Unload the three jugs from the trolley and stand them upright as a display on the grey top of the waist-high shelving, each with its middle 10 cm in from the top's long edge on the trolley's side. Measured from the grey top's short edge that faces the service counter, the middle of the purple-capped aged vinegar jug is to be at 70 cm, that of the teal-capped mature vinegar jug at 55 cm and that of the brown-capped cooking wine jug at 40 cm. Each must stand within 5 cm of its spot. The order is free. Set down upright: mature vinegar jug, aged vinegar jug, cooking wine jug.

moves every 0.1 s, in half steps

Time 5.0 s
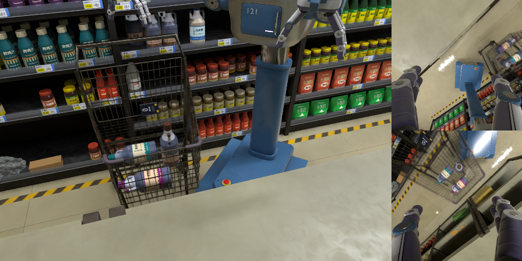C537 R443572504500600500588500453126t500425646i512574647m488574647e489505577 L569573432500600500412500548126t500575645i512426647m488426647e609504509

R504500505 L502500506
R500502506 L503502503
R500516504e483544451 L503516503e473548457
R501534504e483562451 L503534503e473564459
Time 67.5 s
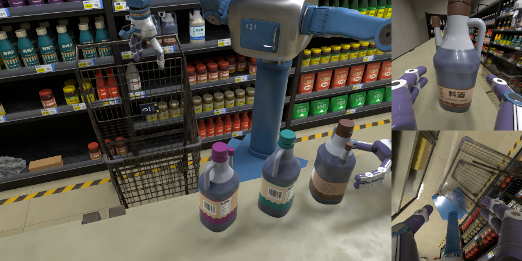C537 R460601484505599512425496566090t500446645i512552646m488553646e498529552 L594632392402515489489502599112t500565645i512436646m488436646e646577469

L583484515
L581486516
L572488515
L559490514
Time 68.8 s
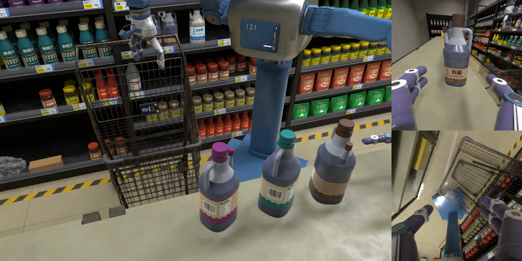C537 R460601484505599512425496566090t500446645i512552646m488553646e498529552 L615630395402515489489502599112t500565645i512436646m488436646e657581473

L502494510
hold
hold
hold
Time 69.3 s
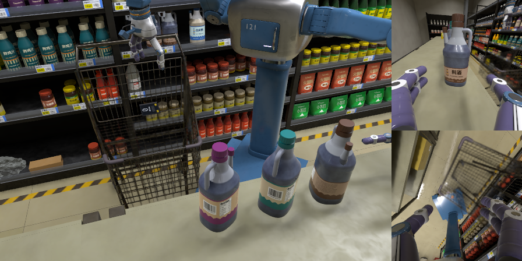C537 R460601484505599512425496566090t500446645i512552646m488553646e498529552 L615630395402515489489502599112t500565645i512436646m488436646e657581473

done
